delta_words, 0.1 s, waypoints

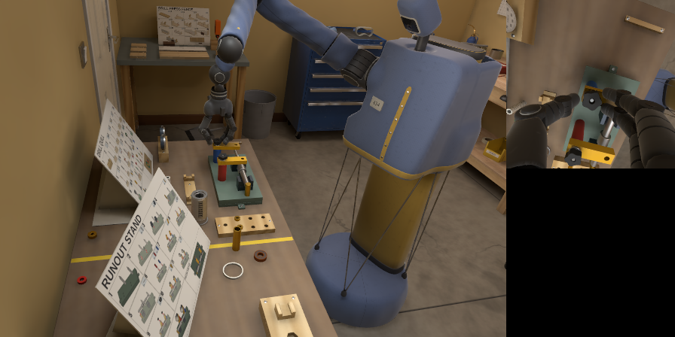R -83 709 1316, 0 100 0, 90 0 44, 37, tips 0 -30 176, 15 29 178, -15 30 178. Base. Camera 845, 4 53 84, 100 -8 0

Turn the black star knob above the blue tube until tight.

R right 0 ccw 14t500499500i500499500m500500500 B499500500
